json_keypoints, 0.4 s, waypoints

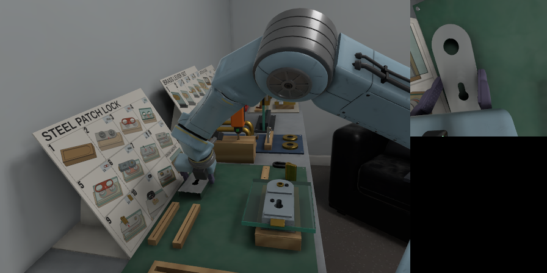R 634 120 20, 21 -41 -89, -89 -45 0, 65. Base. Camera 122 612 403, 68 -65 -34, -71 -70 -8
{"arm": {"points": [609.3, 169.5, 126.9, 672.2, 139.0, 20.6, 596.5, 101.2, 20.3]}, "base": [0.0, 0.0, 0.000]}

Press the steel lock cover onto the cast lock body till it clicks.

{"arm": {"points": [607.7, 168.8, 127.0, 666.3, 136.4, 20.7, 599.9, 103.2, 20.2]}, "base": [-0.3, 0.6, 0.000]}
